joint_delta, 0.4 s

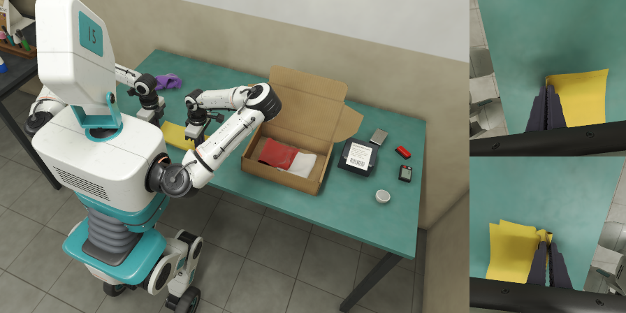R joints 122 29 -125 120 -70 63 -16, 350 -121 22, -6 -1 -100, -100 -5 6, 7. L joints 103 29 -104 117 100 -78 -2, 350 80 22, -6 -1 -100, 100 5 -6, 2. Torso joints 258. Base. Camera -360 -579 1018, 58 25 -77, 40 -91 1

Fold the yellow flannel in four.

R487500508485531521467514 L490501506486531491492518 B500500500
